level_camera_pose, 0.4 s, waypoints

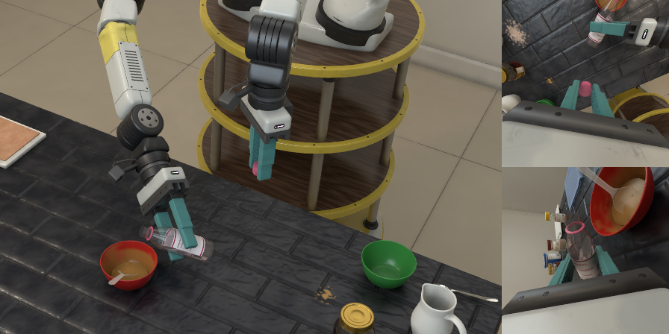R -58 1100 1122, 38 45 -81, -49 84 23, 44. L 76 936 1171, 0 100 0, -39 0 92, 26. Camera 1164, 4 62 78, 100 -6 0
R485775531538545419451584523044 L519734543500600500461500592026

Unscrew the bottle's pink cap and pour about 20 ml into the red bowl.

R486775531544540420464590525034 L519734543500600500461500592000
